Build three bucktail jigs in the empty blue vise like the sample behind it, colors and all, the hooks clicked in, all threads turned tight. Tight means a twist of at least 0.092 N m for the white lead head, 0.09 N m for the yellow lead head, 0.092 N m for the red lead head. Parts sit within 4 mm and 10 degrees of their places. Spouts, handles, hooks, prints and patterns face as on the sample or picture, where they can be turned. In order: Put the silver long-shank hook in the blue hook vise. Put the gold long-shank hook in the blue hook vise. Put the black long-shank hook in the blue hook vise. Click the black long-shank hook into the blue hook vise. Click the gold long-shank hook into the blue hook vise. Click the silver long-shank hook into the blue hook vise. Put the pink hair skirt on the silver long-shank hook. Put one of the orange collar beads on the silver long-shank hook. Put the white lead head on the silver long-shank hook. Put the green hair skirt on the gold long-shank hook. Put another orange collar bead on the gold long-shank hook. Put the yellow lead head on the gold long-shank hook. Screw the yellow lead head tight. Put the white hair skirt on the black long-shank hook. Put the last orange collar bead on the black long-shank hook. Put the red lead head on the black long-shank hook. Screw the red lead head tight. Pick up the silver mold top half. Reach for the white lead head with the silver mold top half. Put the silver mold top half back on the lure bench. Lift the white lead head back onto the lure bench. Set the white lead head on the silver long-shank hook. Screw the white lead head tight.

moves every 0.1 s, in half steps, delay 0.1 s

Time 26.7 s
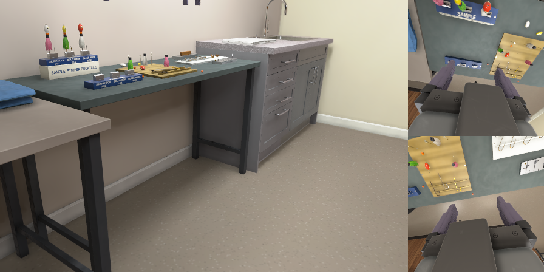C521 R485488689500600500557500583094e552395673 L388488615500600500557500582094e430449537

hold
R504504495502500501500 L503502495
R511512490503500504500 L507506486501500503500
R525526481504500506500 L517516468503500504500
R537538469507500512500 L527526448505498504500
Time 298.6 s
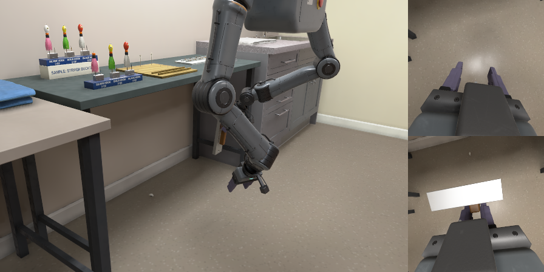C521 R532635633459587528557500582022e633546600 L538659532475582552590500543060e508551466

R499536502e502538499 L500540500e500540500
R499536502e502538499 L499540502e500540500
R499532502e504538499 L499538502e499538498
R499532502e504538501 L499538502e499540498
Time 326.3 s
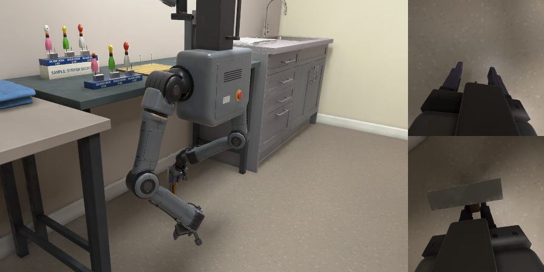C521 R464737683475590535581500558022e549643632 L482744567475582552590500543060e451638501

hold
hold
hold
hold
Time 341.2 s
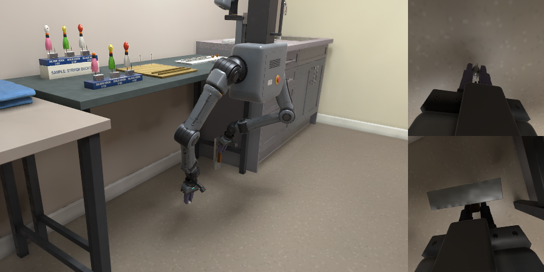C521 R537721766470591529570500572022e631636721 L486755658488598513574500567018e485629597

hold
hold
hold
hold
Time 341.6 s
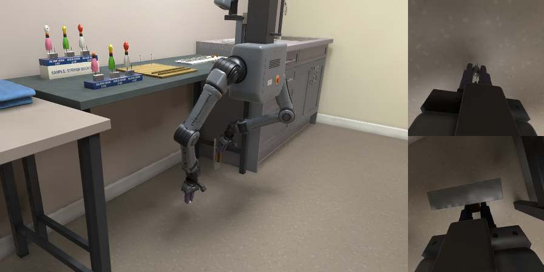C521 R537721766470591529570500572022e631636721 L486755658488598513574500567018e485629596

hold
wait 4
L499500504
hold
hold
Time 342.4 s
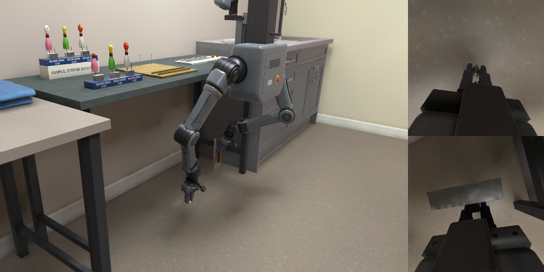C521 R537721766470591529570500572022e631636721 L486755658488598513574500567018e485629596

hold
B498502500
B493507500
B486514500
B478521500
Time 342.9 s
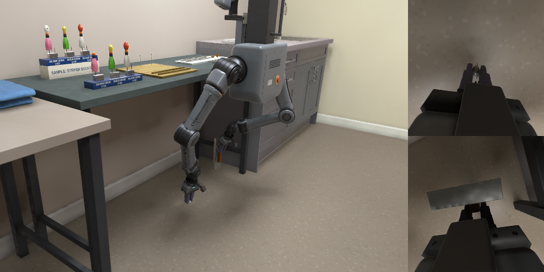C521 R537720766470591529570500572022e632636719 L486755658488598514574500567018e485629594

B471528500
B466534500
B461539500
B457542500
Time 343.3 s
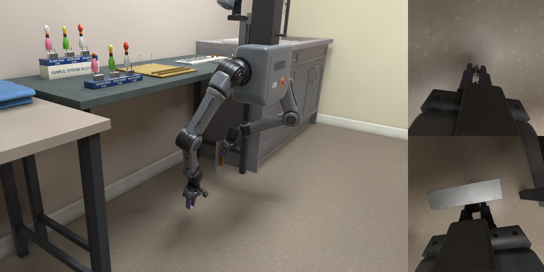C521 R540721749470591529570500572022e635636703 L489755640488598513574500567018e488629578

B454544500
B453546500
B453546500
B454545500
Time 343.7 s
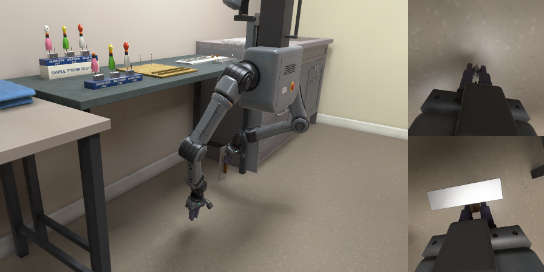C521 R545721721470591529570500572022e640636675 L495755613488598513574500567018e494629551

B456542500
R498494506 B459539500
B464535500
B470530500
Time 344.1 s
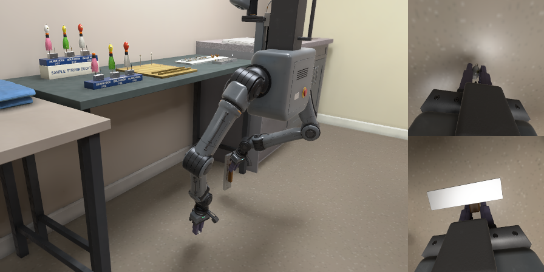C521 R551721693470591529569500572022e646636649 L500755585488598513574500567018e499629524

B476524500
B483516500
B491509500
hold
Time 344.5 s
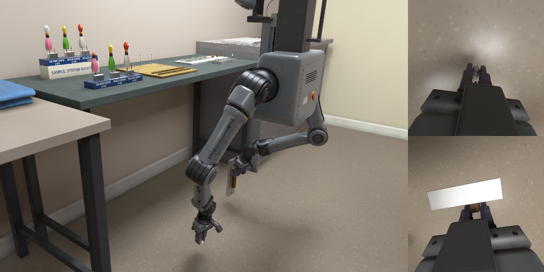C521 R554721677470591529569500572022e649636633 L504755569488598513574500567018e502629509

hold
hold
hold
hold
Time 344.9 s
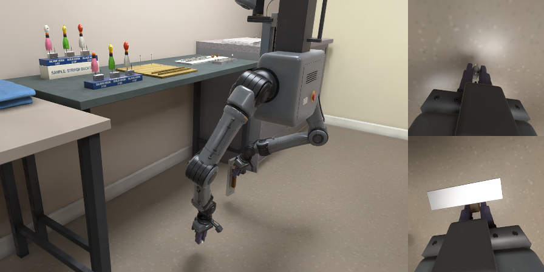C521 R554720679470591529570500572022e649636632 L503755571488598514574500567018e502629508

hold
hold
hold
hold
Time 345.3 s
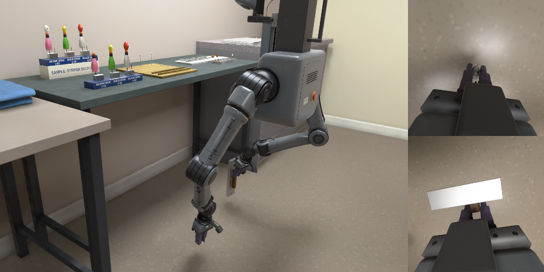C521 R554721677470591529569500572022e649636632 L504755569488598513574500567018e502629508

R499494504
R500490500 L500494500
R501484496e502488499 L501488498e500488500
R501478498e500478500 L499482498e501480502
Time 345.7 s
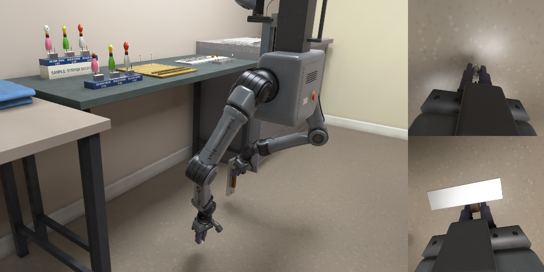C521 R554720678470591529570500572022e649636632 L503754570488598513574500567018e502629507

R499472502e500472500 L498476501e501474502
R498466506e502468501 L499470504e500470500
R499458504e502462501 L499464504e500464500
R499452502e502458501 L499458502e500460500
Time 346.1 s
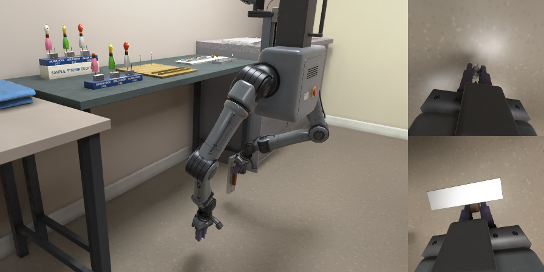C521 R554715678470591529570500572022e649630632 L503749569488598513574500567018e502623507

R500448500e504456501 L500452500e499456498
R500444500e506456500 L500448500e496454493
R499448502e504458499 L498452501e497456495
R499454502e502458501 L499460502e500460500
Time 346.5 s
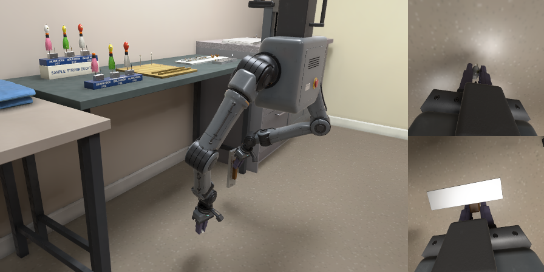C521 R554704678470591529570500572022e649621632 L504738569488598513574500567018e502614506

R499454502e502458501 L499460502e500460500
R499452502e502458501 L499458502e500458500
R499454502e502458501 L499458502e500458500
R499458502e502458501 L499460502e501460502
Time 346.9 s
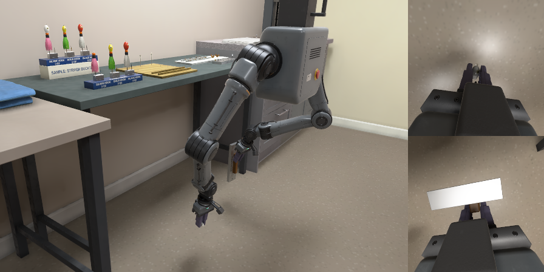C521 R554695678470591529570500572022e650612632 L503729569488598513574500567018e502605506

R499456502e502458501 L499460502e500460500
R499452502e504458501 L499458502e499458498
R499454502e502458501 L499460502e500460500
R500458500e502458501 L500462500e501460502
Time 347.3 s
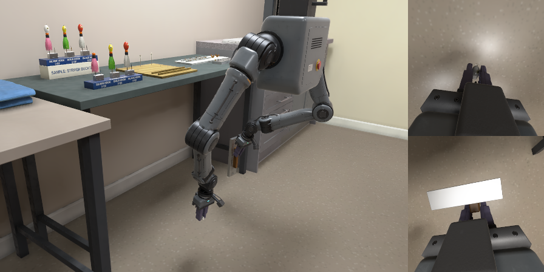C521 R554686678470591529570500572022e650603632 L503720570488598513574500567018e502596506

R500454500e502458501 L500458500e500458500
R499452502e502458501 L499458502e500458500
R499452502e502458501 L498456501e500458500
R499454502e502458501 L499458502e500458500
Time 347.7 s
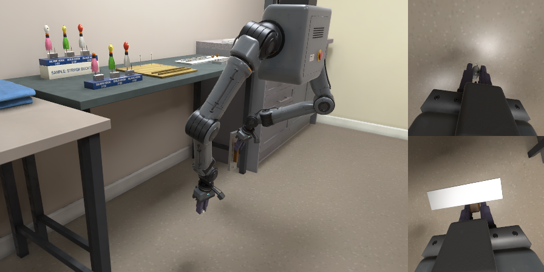C521 R554677678470591529570500572022e650594632 L503711569488598513574500567018e502586506

R499456502e502458501 L499460502e500460500
R499456502e502460501 L499462502e502462501
R499456502e502460501 L499462502e500460500
R499456502e502460501 L499460502e500460500
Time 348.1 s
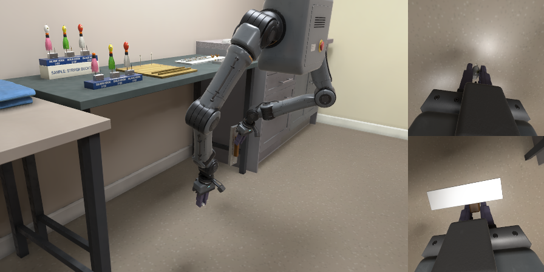C521 R554668678470591529570500572022e649585632 L503702569488598513574500567018e502577506

R500454500e502458501 L499458502e499460498
R500454500e502458501 L500458500e500460500
R499456502e502458501 L500460500e499460502
R499454502e502458501 L499460502e500460500
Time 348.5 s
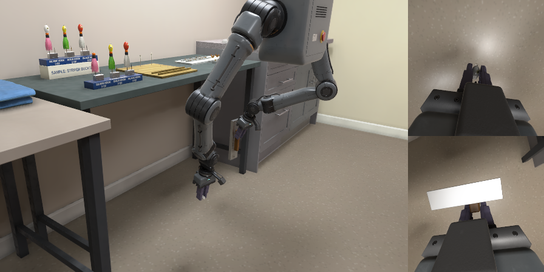C521 R554659678470591529570500572022e650576632 L503693569488598513574500567018e502568506

R499454502e502458501 L499460504e500460500
R499454502e502458501 L498460501e500460500
R500454500e502458501 L500458500e500458500
R500454500e502458501 L500458500e500458500
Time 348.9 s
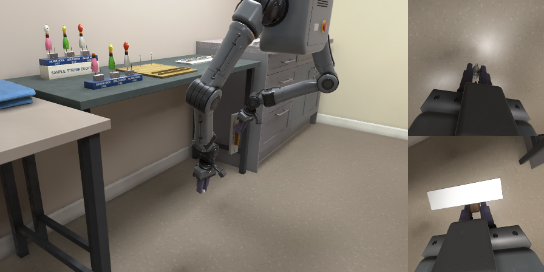C521 R554650678470591529570500572022e650567632 L503684570488598513574500567018e502560506

R499456502e502458501 L499458502e500458500
R499454502e502458501 L499458502e500460500
R499454502e502458501 L499460502e500460500
R499456502e502458501 L498462501e500460500
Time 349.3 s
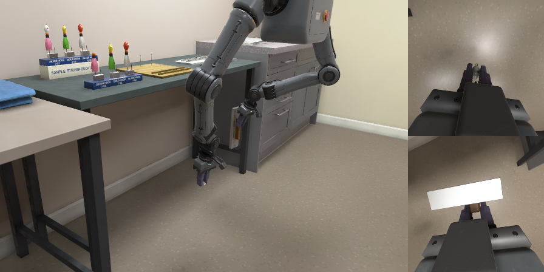C521 R554641678470591529570500572022e649558632 L503675569488598513574500567018e502550506

R500454500e502458501 L499458502e500460500
R499452502e502458501 L499456502e500458500
R499454502e502458501 L499458502e500458500
R499454502e502458501 L500460500e500460500
